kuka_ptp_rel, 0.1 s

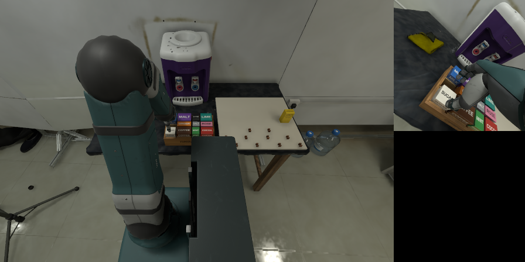R joints 90 15 135 -8 1, 74 -446 893, 1 -1 -100, -2 -100 1, 59, tips 15 10 125, 24 84 125, 6 84 125. Torso joints 588. Base. Head -90 52. Camera -60 99 1533, 0 -62 -79, -100 0 0

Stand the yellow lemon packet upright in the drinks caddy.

PTP_REL {A1 -0.06, A2 2.06, A3 -3.83, A4 1.91, A5 -0.14}
GRIP(59.7)
